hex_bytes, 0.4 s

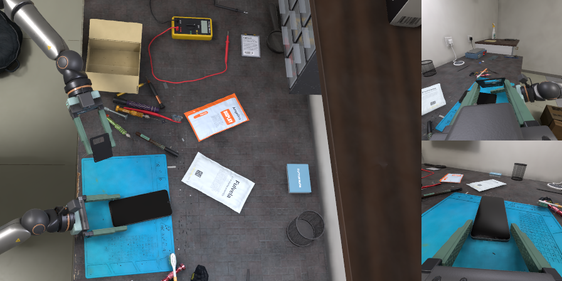R -6 1560 414, 90 36 24, 26 -1 -97, 80. L -61 1380 536, 40 21 -89, -90 -10 -43, 49. Camera 1574, 15 91 38, 99 -16 0

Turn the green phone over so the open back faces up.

8017FD80280480980319A8008008008008008006A5
